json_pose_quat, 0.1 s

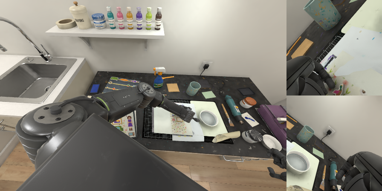R 378 -380 234, 28 9 -96, 91 28 30, 22, tips 14 15 90, 14 63 92, 6 37 62, -8 34 55, -18 33 50. L 534 -41 10, 0 0 -100, -96 -28 0, 9, tips 15 -24 90, 14 -55 92, 6 -36 61, -8 -34 53, -18 -33 47. Base. Head 31 54. Camera 115 35 696, 49 31 -81, 52 -85 0
{"right": {"position": [0.378, -0.380, 0.234], "rotation": [0.088, 0.588, 0.795, 0.121], "gripper": 0.022, "thumb": [0.014, 0.015, 0.090], "index": [0.014, 0.063, 0.092], "middle": [0.006, 0.037, 0.062], "ring": [-0.008, 0.034, 0.055], "little": [-0.018, 0.033, 0.050]}, "left": {"position": [0.534, -0.041, 0.010], "rotation": [0.000, 0.801, -0.599, -0.001], "gripper": 0.009, "thumb": [0.015, -0.024, 0.090], "index": [0.014, -0.055, 0.092], "middle": [0.006, -0.036, 0.061], "ring": [-0.008, -0.034, 0.053], "little": [-0.018, -0.033, 0.047]}, "base": [0.000, 0.000, 0.000], "head": [0.549, 0.950]}

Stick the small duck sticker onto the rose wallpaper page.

{"right": {"gripper": 0.023}, "left": {"position": [0.534, -0.041, 0.016], "rotation": [0.000, 0.801, -0.599, 0.000], "gripper": 0.007, "thumb": [0.015, -0.027, 0.090], "index": [0.015, -0.052, 0.092], "middle": [0.006, -0.037, 0.062], "ring": [-0.008, -0.034, 0.056], "little": [-0.018, -0.033, 0.050]}, "head": [0.548, 0.949]}
